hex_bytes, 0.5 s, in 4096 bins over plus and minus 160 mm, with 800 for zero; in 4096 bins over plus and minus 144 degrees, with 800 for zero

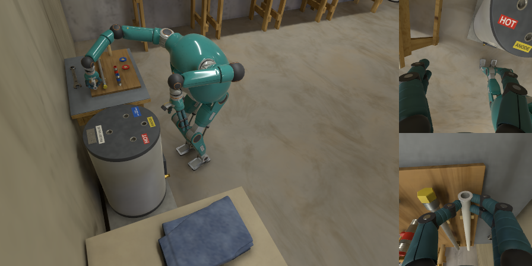R -679 1168 1526, -11 95 28, -93 0 -36, 12, tips 0 -14 144, 12 15 146, -12 14 146. L -82 971 1008, 0 100 0, -58 0 81, 126, tips 0 75 145, 12 -74 147, -12 -74 147. Base. Camera 2001, 2 73 69, 100 -3 0

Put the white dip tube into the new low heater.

6CB7F343E8018A5801FFF8007F380780080F80280080E808800800800800800800000800800800800800800800800800800800800
